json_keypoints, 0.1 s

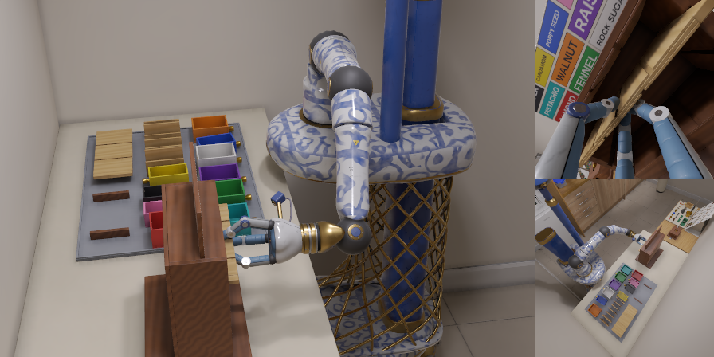R 379 589 981, 100 0 3, 3 -6 -100, 3, tips 0 -15 146, 4 4 145, -6 4 145. Base. Camera 429 1881 1871, -9 -86 -50, -99 12 -3
{"arm": {"points": [259.0, 588.8, 976.7, 378.6, 589.3, 992.2, 379.4, 588.0, 969.2], "thumb": [0.0, -15.4, 145.6], "index": [3.8, 4.3, 145.2], "middle": [-6.4, 3.9, 144.8]}, "base": [0.0, 0.0, 0.000]}

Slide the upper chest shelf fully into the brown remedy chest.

{"arm": {"points": [272.0, 588.2, 976.3, 391.3, 589.0, 997.9, 392.5, 587.1, 962.8], "thumb": [0.0, 5.4, 133.6], "index": [-18.8, -11.8, 125.3], "middle": [16.5, -10.4, 126.2]}, "base": [0.0, 0.0, 0.001]}
